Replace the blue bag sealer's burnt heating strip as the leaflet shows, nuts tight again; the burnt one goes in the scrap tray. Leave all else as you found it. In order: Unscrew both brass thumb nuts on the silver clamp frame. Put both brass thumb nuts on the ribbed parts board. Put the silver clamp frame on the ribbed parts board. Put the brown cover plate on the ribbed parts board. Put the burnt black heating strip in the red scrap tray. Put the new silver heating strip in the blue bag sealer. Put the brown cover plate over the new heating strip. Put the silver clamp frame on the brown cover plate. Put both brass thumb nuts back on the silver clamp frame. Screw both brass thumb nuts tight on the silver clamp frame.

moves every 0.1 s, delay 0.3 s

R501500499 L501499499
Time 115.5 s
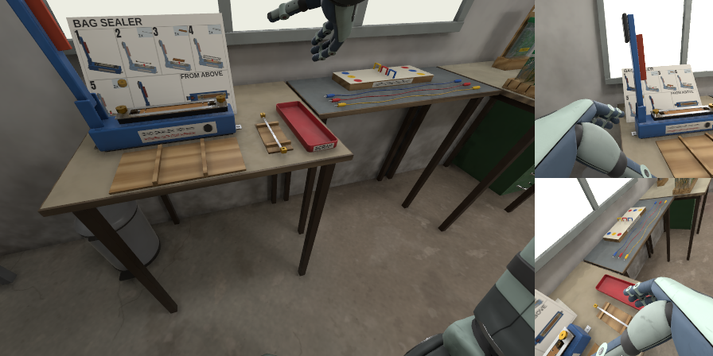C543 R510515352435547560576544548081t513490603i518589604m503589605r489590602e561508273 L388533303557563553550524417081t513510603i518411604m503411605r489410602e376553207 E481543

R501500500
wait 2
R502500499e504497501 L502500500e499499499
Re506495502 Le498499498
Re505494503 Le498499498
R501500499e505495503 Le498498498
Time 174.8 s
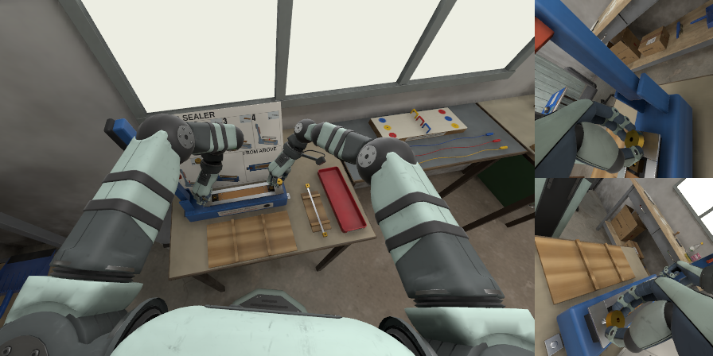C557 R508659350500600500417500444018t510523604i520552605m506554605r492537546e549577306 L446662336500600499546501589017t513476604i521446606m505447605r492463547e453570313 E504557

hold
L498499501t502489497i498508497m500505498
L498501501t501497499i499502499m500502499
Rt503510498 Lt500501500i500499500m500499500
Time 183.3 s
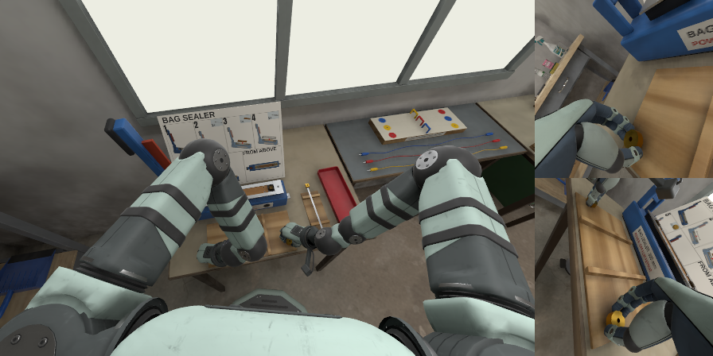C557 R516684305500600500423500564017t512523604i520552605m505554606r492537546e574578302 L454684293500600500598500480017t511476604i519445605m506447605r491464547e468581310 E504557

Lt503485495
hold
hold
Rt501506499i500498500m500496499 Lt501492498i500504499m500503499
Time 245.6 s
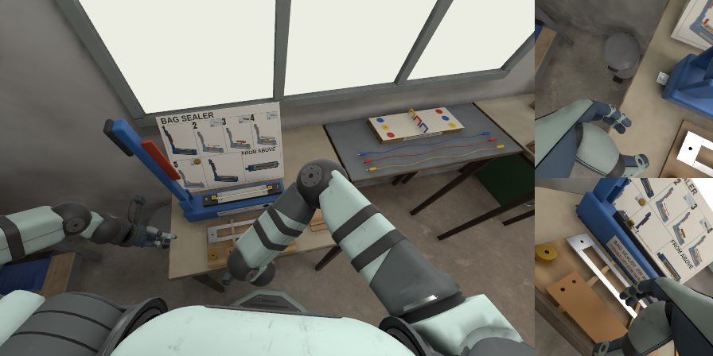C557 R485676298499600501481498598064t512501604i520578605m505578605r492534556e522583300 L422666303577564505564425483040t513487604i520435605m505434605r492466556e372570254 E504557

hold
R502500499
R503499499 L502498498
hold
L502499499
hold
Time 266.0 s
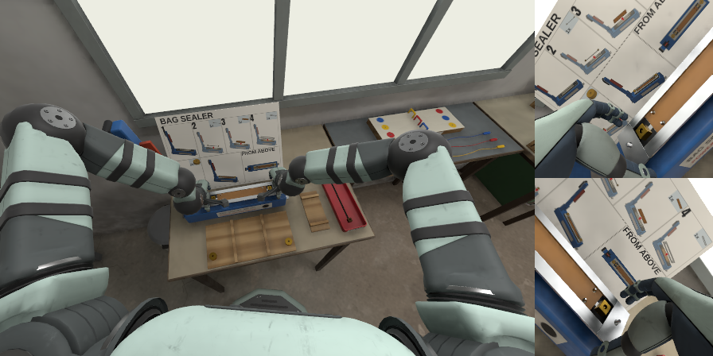C557 R506664349500600501479499598071t512498605i520581605m506581605r492534555e561570305 L446664336500600501521501402070t512502604i520420606m506420606r492466556e415558306 E504557

R508495474500495500500i500496500m500495500 L505495474500483501500t500497500m500505500r500500501
R508498474499495500500t500504500i500496500 L505497474500482501500e544502511
R507500474499494500500i500495500m500495500 L504499474500482500500t500496500i500503500m500505500e548500507
R507500474500494500500t500503500i500496500m500496500 L503500474500482500500i500503500m500504500e546499504
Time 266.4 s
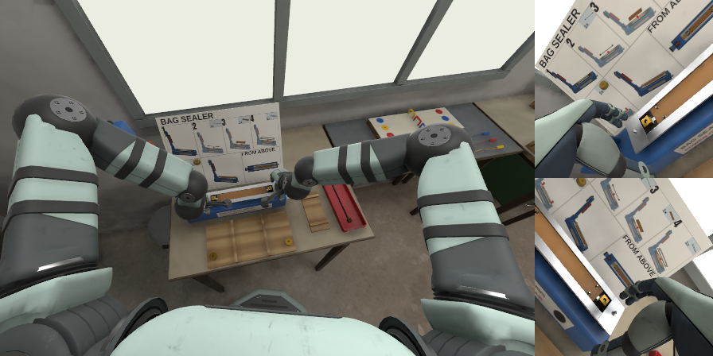C557 R508660340500600502473498596065t513500605i520577605m505578605r492534555e567567304 L447660328500600501539501408064t513499605i520421606m505422606r491466555e427558310 E504557

R507501473500495500500t500503500i500495500m500495500 L504501474500482500500t500497500i500503500m500505500e542500502
R506503473500495500500t500504500m500496500 L504504473500482500500t500497500i500503500e539503500
R506507474499495500500i500496500m500496500 L503507473500482500500t500497500i500503500m500504500e538505497
R505509475499494500500t500503500i500498500 L503509475500483500500t500497500i500503500e534506496
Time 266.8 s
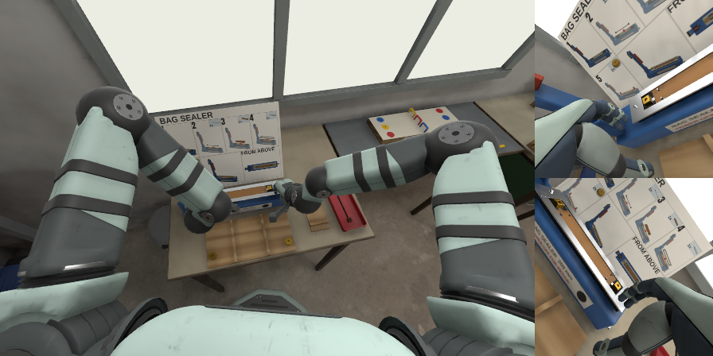C557 R510659329500600501465499594056t513503605i520572605m505572605r492534555e572565303 L449659317500600501562501422056t513495605i520425606m505428606r492466556e447557312 E504557

R505512475500494500500t500503500i500498500m500498500 L504512475500483500500t500497500i500503500e527511497
R505515475500495500500t500504500 L505516475500482500500t500497500i500504500
R505518476500495500500t500504500 L504518476500483500500t500497500
R503518478500495500500t500501500i500499500m500498500 L503519478499485500500t500500499i500500499m500501500
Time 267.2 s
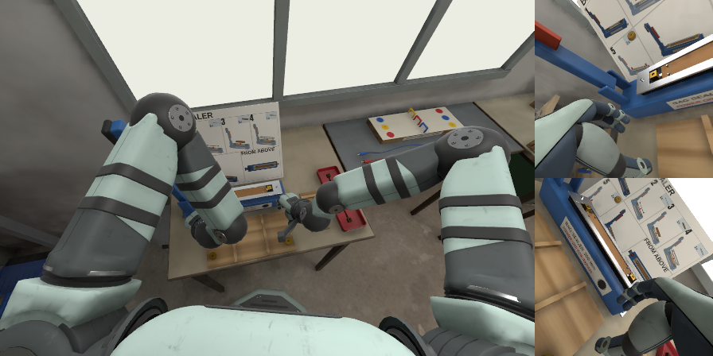C557 R513663318500600500457499590048t513507605i520568605m505568605r492534555e577569302 L450663306500600501581500441049t513492605i520429606m505432606r492466556e462561311 E504557

R503517482500496500500t500505499i500497499m500496499r500500499 L503518481499487500500t500495499i500502499m500503499r500500498
R502514485500497500500t500501500i500499500m500499500r500499500 L503515485500489500500t500499500i500501500m500500499r500500499
R501509490500498500500i500501500m500501500 L502510490500493500500i500502500
R500504495r500500501 Lm500499500r500500501
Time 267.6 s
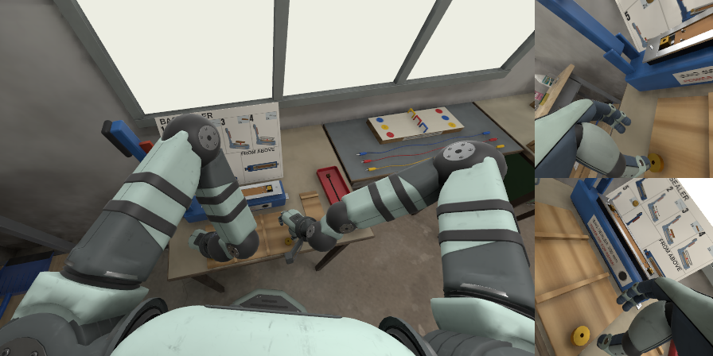C557 R515671308500600500451500587043t513511605i520566605m505566605r492534555e580576300 L452671296500600500593500463044t513489604i520431605m505433606r492466556e466571311 E504557

L499500498
hold
hold
hold
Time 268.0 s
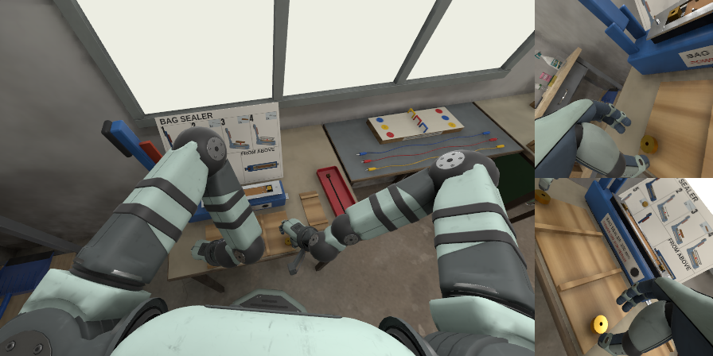C557 R516675305500600500448500586042t513512605i520566605m505566605r492534556e580578300 L453675293500600500596500471042t513488605i520433605m505433605r492466555e467574310 E504557

hold
R499500499 L498500500
R498500499
hold
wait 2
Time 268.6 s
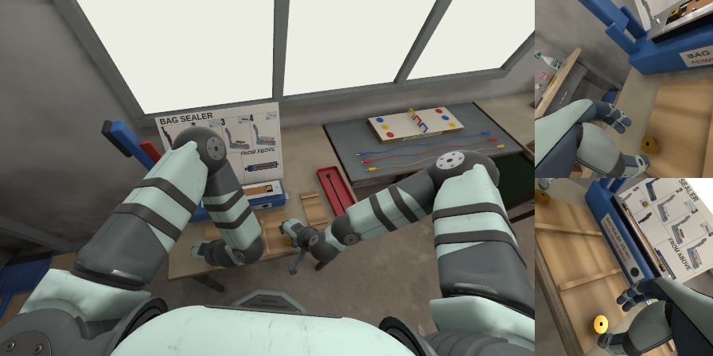C557 R515675305500600500448500586042t513512605i520567605m505566605r492534556e580578300 L452675293500600500596500471042t513488605i520433605m505434605r492466556e467574310 E504557

R501508500t500501500i500499500m500499500 L500509499t500498500i500501500
R501517500t500502500i500498500 L500517499t500493499i500503500m500503500r500500499
R500518500t500505500m500498500r500500499 L500518500t500499500i500500501m500500501r500500499
R500515500t500502500m500499500e499514498 L500515500t500495499i500503500m500503500
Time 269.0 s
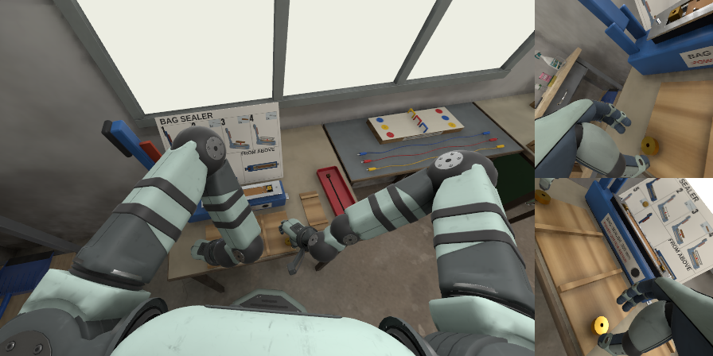C557 R516676306500600500448500586042t513512605i520566605m505566605r492534556e580580300 L452676293500600500596500471042t513488605i520434605m505434605r492466556e467576310 E504557

R501512499 L500511499t500502500i500501500m500501500r500500501
R501508499 L500507499i500501500m500501500r500500501
R500504499 L500503500
L500501499
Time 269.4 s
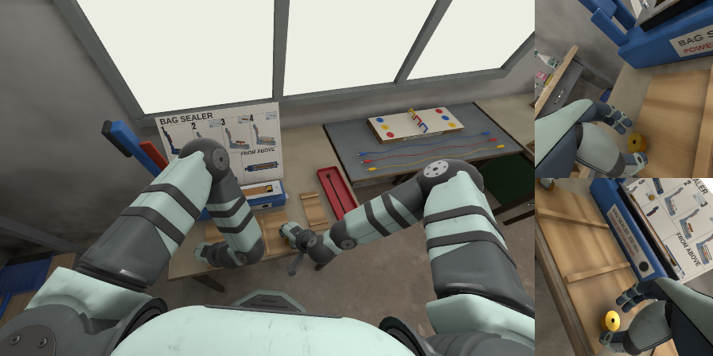C557 R516684306500600500448500586038t513515605i520565605m505565605r492534555e579585300 L453683293500600500596500471035t513483604i520436605m505436605r492466555e468582309 E504557

hold
R499499499t500502500i500498500m500498500 L499500499t500499500i500502500m500502500
Rt500505500i500495500m500495500 Lt500495500i500506500m500506500
Rt500509500i500492500m500492500 Lt500492500i500509500m500509500
Rt500511500i500490500m500490500 Lt500489500i500506500m500510500
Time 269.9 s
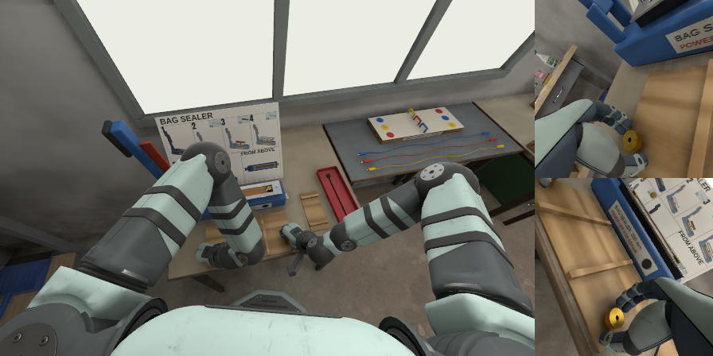C557 R516685306500600500448500586037t513515605i520564605m505564605r492534555e578586300 L453684293500600500596500471037t513486604i520436606m505436605r492466556e468583309 E504557

Rt500503499i500499500m500499500 Li500506500m500506500
Rt500507498i500497499m500497499r500500499 Lt500497501i500505500m500504500
Rt501512496i499495498m500495497r500500497 Lt500499499i500503499m500502498r500500499
Rt501513496i499493498m500493497 Lt501494498i499504499m500504498r500500498
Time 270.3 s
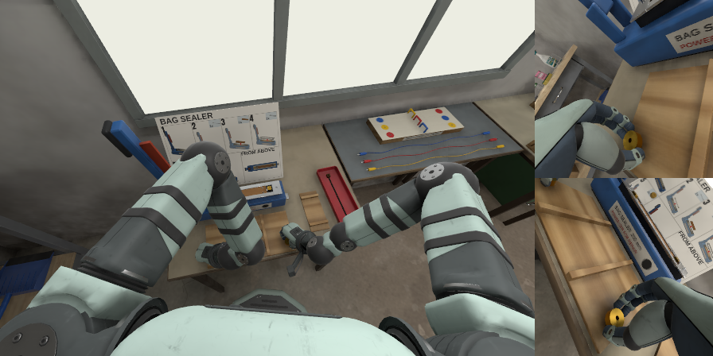C557 R516685306500600500448500586021t513523605i520556606m505556606r492534555e578586300 L453684293500600500596500471020t513477605i520444606m505445606r492466556e468583309 E504557

Lt501491497m500504498r500500497
R500498499t501511497r500500498 L500498499t501489497i499505499m500505499
R500495499r500500498 L500495499r500500498
R500491499m499495499r500500498 L499492499i499506498m500506498r500500498
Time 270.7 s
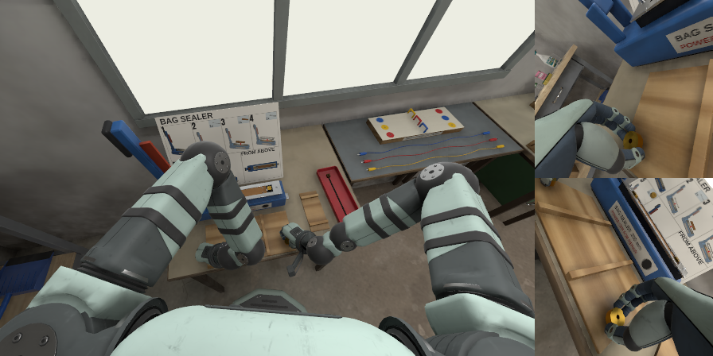C557 R516685306500600500448500586018t513525604i520556605m506556604r492534552e578586300 L453684293500600500596500471019t513477604i520446606m505446605r492466554e468583309 E504557

R499489499 L499489499r500500498
R499486499r500500498 L500485499
R500484499i499493499m500494498 L500484499r500500498
R500489499 L499489499
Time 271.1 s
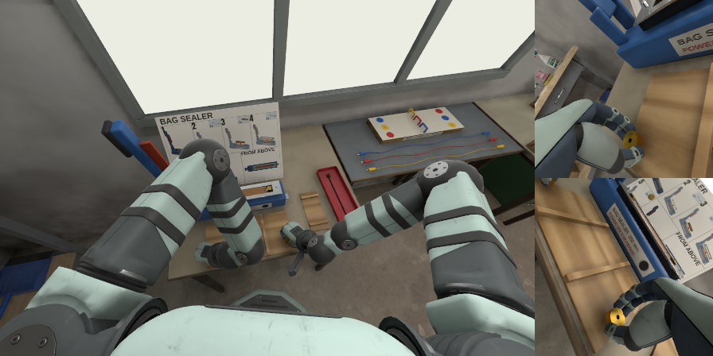C557 R516682306500600500448500586018t513525604i520556605m505556605r492534550e579584300 L453681293500600500596500471018t513477604i520446605m505446605r492466551e468580310 E504557

Rt501512497r500501499
Lt500490498r500499498
hold
R499498500 L499498500
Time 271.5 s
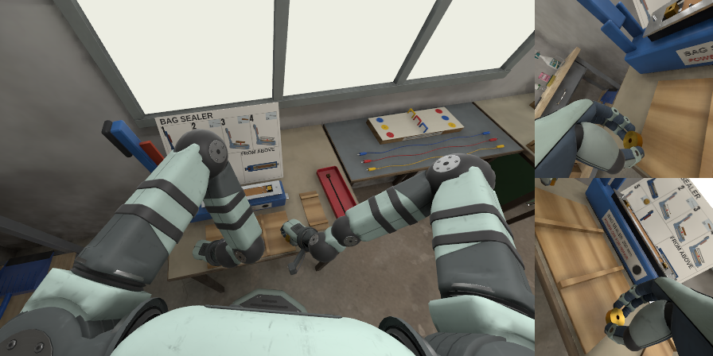C557 R516677306500600500448500586018t513525604i520556605m505555605r492534548e580580300 L453677293500600500596500471018t513477604i520446605m505447605r492466549e467576310 E504557

R499492504500501500500i499493498r500501499 L498491505500504500500
R497485509500503500500 L497484511500509500500r500499499
R496479514500504500500 L496477517500512500500e490476502
R495475518500505499500 L495473521500515500500
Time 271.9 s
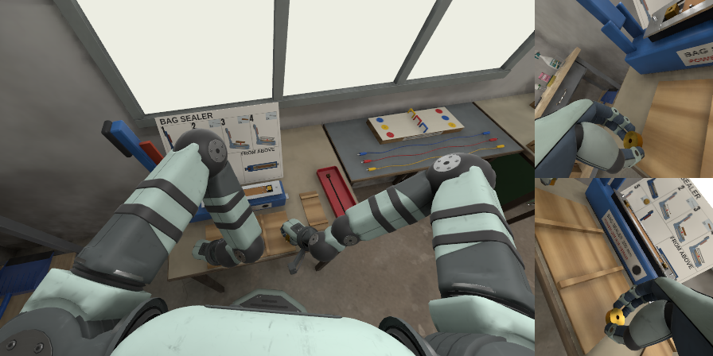C557 R516676307500600500449500586018t513525604i520556605m505555605r492535548e580579300 L452675294500600500595500468018t513477604i520446605m505447605r492465548e467574310 E504557

R495474524500506499500e493480504 L495474523500516499500
R493474529500508500500 L494478524500517499500e493465496
R492479534500509500500 L494483526501517500500e492469496
R492485537500509499500 L494487527501517500500e481478499
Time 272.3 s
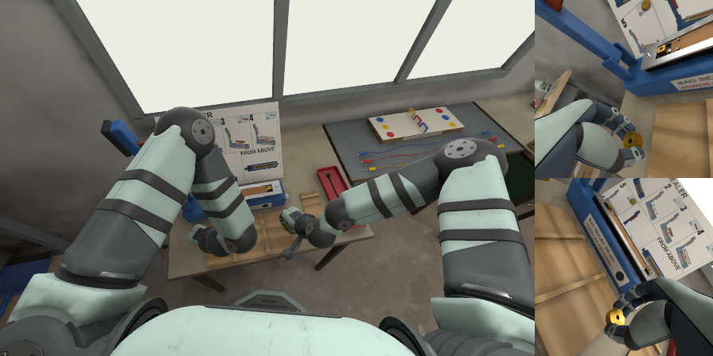C557 R514665315500600500456500590018t513525604i520556605m505555605r492536547e578570301 L451664303500600500586500449018t513477604i520446605m505447605r492464547e462561311 E504557

R491492537500508499500 L493492529500517500500e475484500
R491497535500507500500 L493496530500517500500e471487501
R492501529500506500500 L493499529500517500500
R494502524501505500500 L494501528500516500500
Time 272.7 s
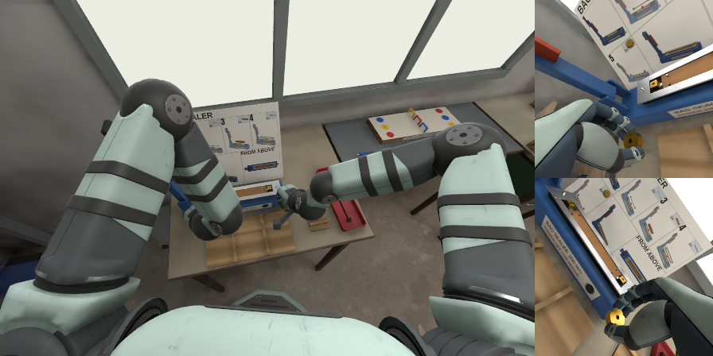C557 R511659332500600500468500595018t513525604i520556605m505555605r492536547e571565303 L448659316500600500570500428018t513477604i520446605m505447605r492464547e456551310 E504557

R495501519501504500500 L495502524500514500500
R496500514501504500500t500512497 L495501520500512500500
R498500511 L496500516500510500500i499504499
R499501509500502500500 L498500512500508500500
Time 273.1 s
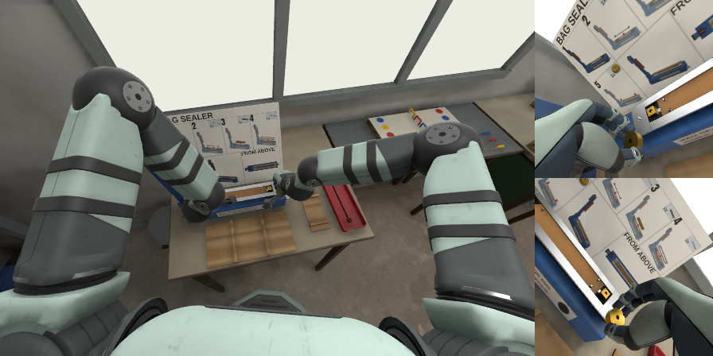C557 R508660343500600500476500597018t513525604i520556605m505555605r492536547e566567304 L446659328500600500551500414018t513477604i520446605m505447605r492464547e443548309 E504557

R499501507 L499500509501506500500
R499500505500501500500 L499500506501504500500t500490497
R499499504 L499500505500503500500
R499499503501501500500 L499500503500502499500
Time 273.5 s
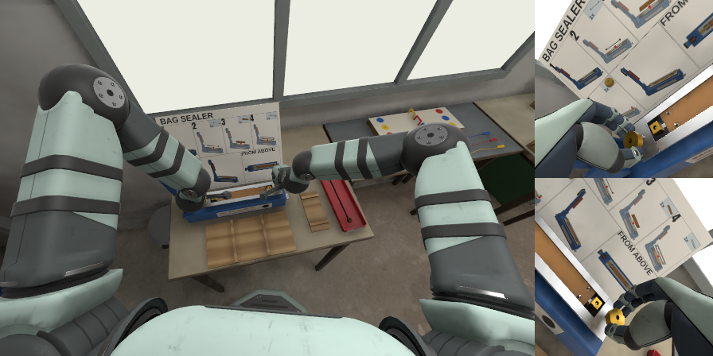C557 R507660347500600500479500598018t512525604i520556605m505555605r492536547e563568305 L444660335500600500539500408018t513477604i520446605m505447605r492464547e437547309 E504557

L500499501500501500500
L500499500500501500500
L501499499
hold
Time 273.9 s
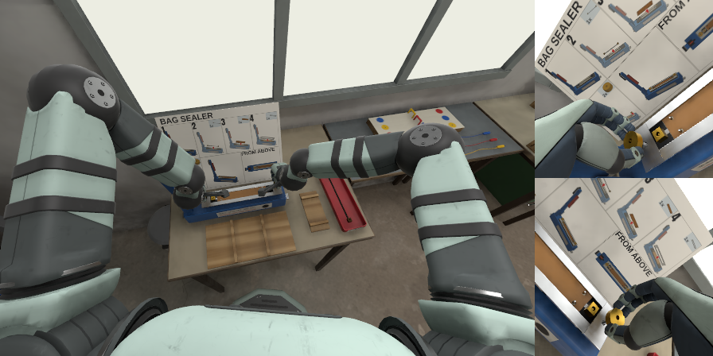C557 R507660349500600500481500598018t512525604i520556605m505555605r492536547e562568305 L444660337500600500536500407018t513477604i520446605m505447605r492464547e435547308 E504557

hold
hold
R501499499 L501499498
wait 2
R501499498
hold
R501499499
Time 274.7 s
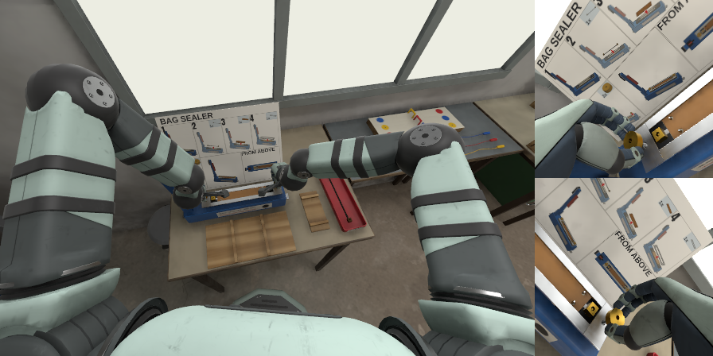C557 R507660349500600500481500598018t512525604i520556605m505555605r492536547e562568305 L444660337500600500536500407018t513477604i520446605m505447605r492464547e434547308 E504557

R501501499 L501501498
R500503499 L502504498
R500504498 L503504498
R500503498 L502503499
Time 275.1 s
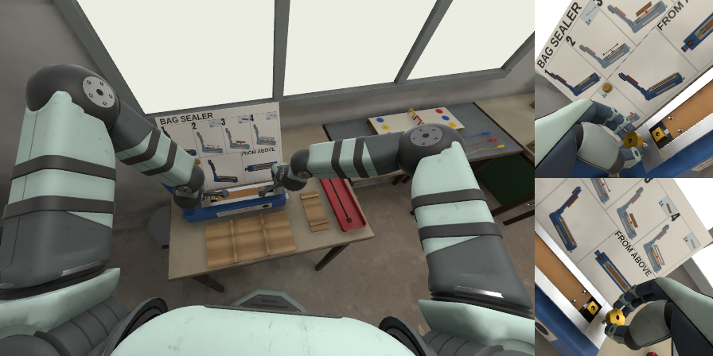C557 R507661349500600500481500598018t512525604i520556605m505555605r492536547e562568305 L444660337500600500536500407018t513477604i520446605m505447605r492464547e434547309 E504557

R500503498 L500502499
R500502499 L500502499
R501502499 L500502499
R501502499 L501502499
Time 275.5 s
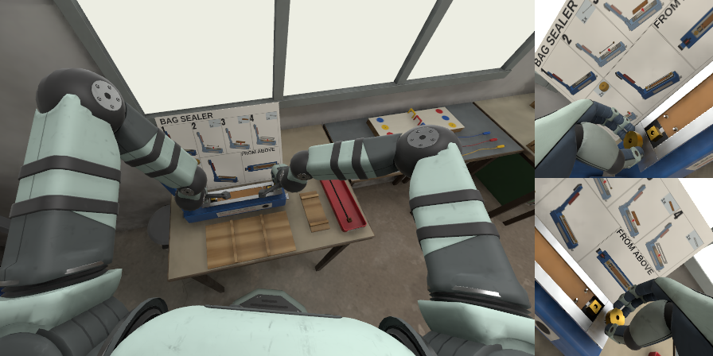C557 R507662349500600500481500598018t512525604i520555605m505555605r492536547e562569305 L445662336500600500536500407018t513477604i520446605m505447605r492464547e435549309 E504557

R501502499 L501502499
hold
Lt501488497i500505499
Lt501487496i500506498m500506498
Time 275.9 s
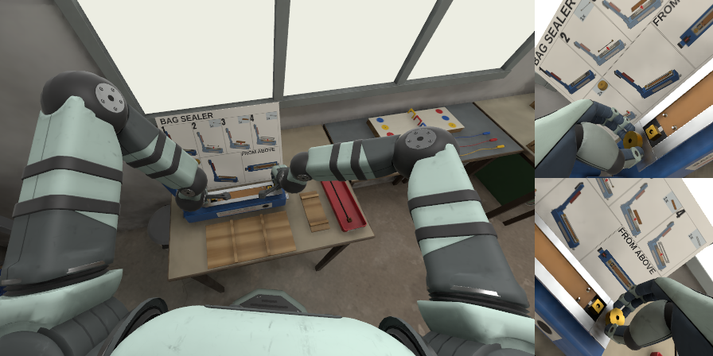C557 R507663349500600501481500598018t512525604i520555605m505555605r492536547e562570306 L445663337500600500536500407018t512477604i520446605m505447605r492464547e436550310 E504557

Lt501485496i499507498
R501500499499508500500t501514495i499492497 L501500499500504500500t501483495i499507498m500508497
R501501499499522500500t501515495i499491497 L501500499500513500500
R501501499500531500500m500494498e473516503 L500500499500519500500
R500500500500534500500t502515495 L500500499500520500500
R501500500500527500500t501508498i499496499m500497499 L501500499500516500500t501492498i499504499m500504499
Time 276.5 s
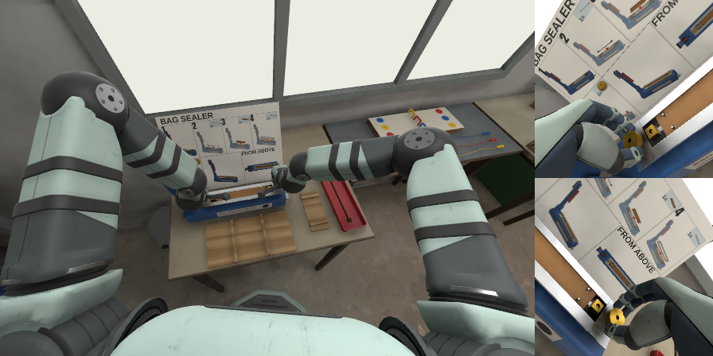C557 R507663349500600500490500599018t512525604i520555605m505555605r492536547e557572306 L444663337500600500531500405017t512476604i520447605m505447605r492464547e433549309 E504557

R501499500500513500500t501500500i500501500m499500500 L501498499t499500500i499500500m499500500
R501499500500496499500t501500500m500501500 L501498498499494500500t499501500i500499500m500499500
R502499499501479500500t501500500i500501500m500501500 L502499498499479500500
R502499499501469501500t501500500i500502500m500501500 L502499499500468500500t500501500i500500499m500499500
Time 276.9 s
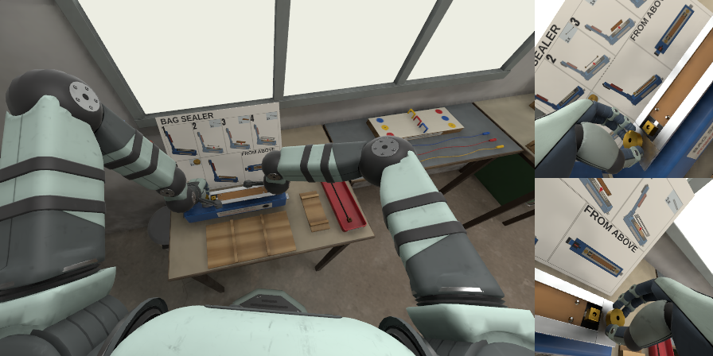C557 R507663349500600500531500595018t511524604i520555605m505555605r492536547e548577307 L445663337500600500506500400018t513477604i521446605m505447605r492464547e427548308 E504557

R502499499500463500500m500502500e537489498 L501499499501461501500t500501500i500499500m500499500
R501499498500457500500t500496499i500505500m500505500 L500499499501455501500t500505500i500495500m500495500
R500498498500453501500t500493499i500505500r500499504 L500499500501451501500t500506500i500493500m500493499r500501504
R499497499500452501500t500494500m501504501 L500499500500450501500t500504500i499495500
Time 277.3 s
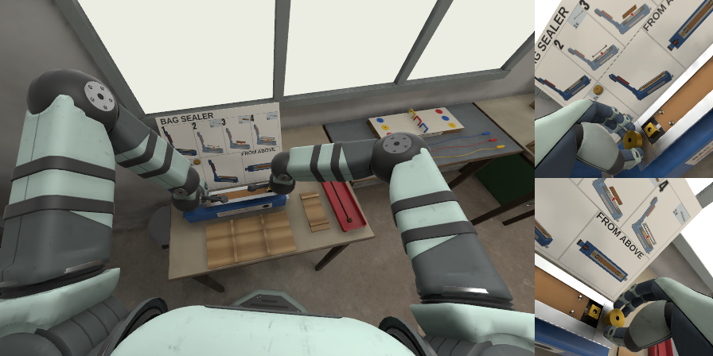C557 R507663349500600500499500600022t512522605i520557605m505556605r492536547e559572306 L445663336501600499540499408022t512479604i521445605m505444606r492464547e438551310 E504557

R499498499501452501500t500497501r500499505 L500499499500450501500i499497500m500497500r500500505
R500499500501452501500r500499505 L500499499500451501500r500501504
R500499500500452501500i499500501 L500499499500451500500m500501500r500501504e511518503
R499499499500452501500 L499500499500451500500m500501500e514513501
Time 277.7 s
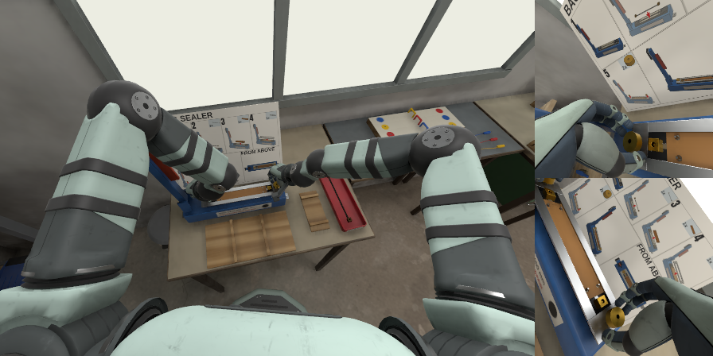C557 R507663349501600499435501576033t512516604i520562605m505561605r492535551e569567304 L444662337500600500591500459033t512483604i520439605m505437605r492465550e447557312 E504557

R500499498500453501500r500500501 L499500498500452500500e514515501
R500500498500453500500t501503500i500499500m500498500 L500499498500452500500i500501500r500500501e509517501
R500499499500454500500t501506500i500496500m500495500 L500499499500452500500t501496500i500504500m500504500
R500500497500454500500t500507500i500494500m500494500 L499500498500453500500t501493500i500507500m500507500e498521502
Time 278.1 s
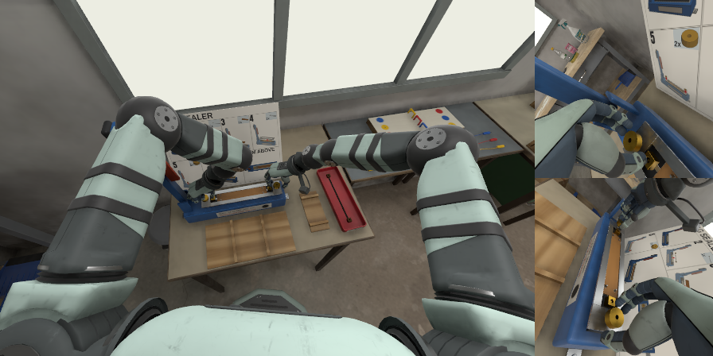C557 R507663349500600500401500513033t512516605i520562606m506562606r492534555e562570305 L444663336500600500595500533033t512484604i520438605m505438605r492466555e452563313 E504557

R499499498500468500500t500506500i500494500m500494500 L499500498500467500500t500490500i500505500m500505500
R499500497499487500500t500506499i500494499m500499499 L500501498500487500500t500496500i500505500m500505500
R502501497t500503499i500498499m500498499 Lt500497500i500501500m500500499
Rt501509497i500496499m500496498r500500499 L501500497t501498499i500502499m500503499
